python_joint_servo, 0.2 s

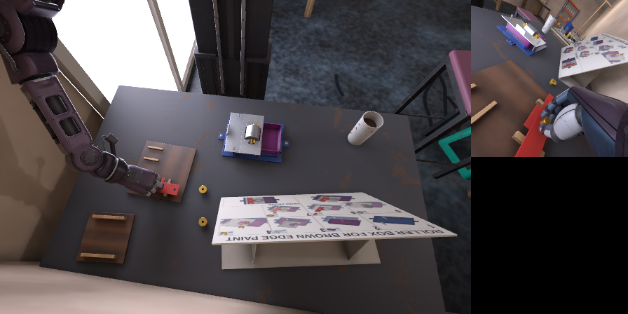R joints 41 41 -89 64 121 -37 -97, 396 -168 36, 0 0 -100, 5 100 0, 7, tips 13 29 104, 20 48 106, 6 49 105, -8 34 54, -18 33 49. Torso joints 902. Base. Camera 575 107 694, -41 -7 -91, -14 99 -1
arm.servo_j([0.717, 0.707, -1.560, 1.114, 2.106, -0.638, -1.689])
arm.gripper.move(0.007)
arm.move_thumb(0.013, 0.029, 0.104)
arm.move_index(0.020, 0.048, 0.106)
arm.move_middle(0.006, 0.049, 0.105)
arm.move_ring(-0.008, 0.034, 0.054)
arm.move_little(-0.018, 0.033, 0.049)
torso.move(0.902)
base.move(0.000, 0.000, 0.000)

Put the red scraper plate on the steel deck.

arm.servo_j([0.744, 0.742, -1.580, 1.184, 2.079, -0.627, -1.631])
arm.gripper.move(0.000)
arm.move_thumb(0.014, 0.039, 0.101)
arm.move_index(0.019, 0.042, 0.104)
arm.move_middle(0.005, 0.045, 0.103)
arm.move_ring(-0.008, 0.034, 0.052)
arm.move_little(-0.017, 0.033, 0.047)
